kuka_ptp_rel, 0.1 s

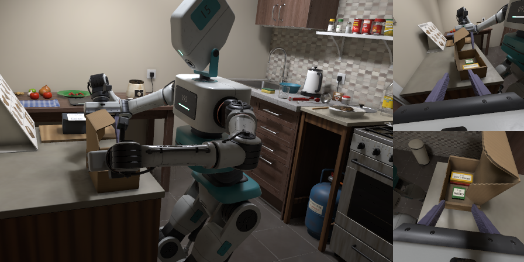R joints 58 33 -41 109 89 -93 -26, 431 -46 933, 0 59 -81, 100 0 0, 83. L joints 85 64 -82 67 153 -88 -87, 502 281 995, 0 -91 -41, -100 0 0, 60. Torso joints 279. Base. Camera 697 1237 1385, -43 -86 -28, -90 42 9

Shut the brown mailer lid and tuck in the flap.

R: PTP_REL {A1 -0.07, A2 0.02, A3 -0.01, A4 0.06, A5 -0.05, A6 0.05, A7 -0.01}
R: GRIP(83.8)
L: PTP_REL {A1 -4.59, A2 -4.14, A3 6.81, A4 -4.54, A5 -1.00, A6 -1.43, A7 0.17}
